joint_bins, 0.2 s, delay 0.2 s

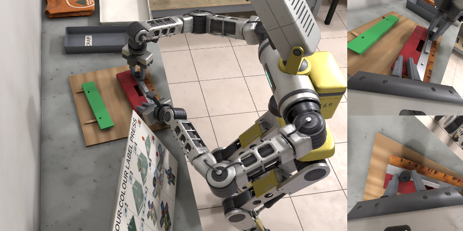R joints 65 42 -53 81 -112 105 161, 516 -285 52, 0 0 -100, -75 66 0, 36. L joints 70 20 -87 93 -135 33 31, 515 -114 49, 46 -71 -53, -84 -54 0, 14. Torso joints 323. Base. Camera 616 981 1314, -13 -63 -77, -99 14 5

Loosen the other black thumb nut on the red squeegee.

128 128 128 128 128 128 125 42 128 128 128 128 128 128 128 34 128 128 128 128
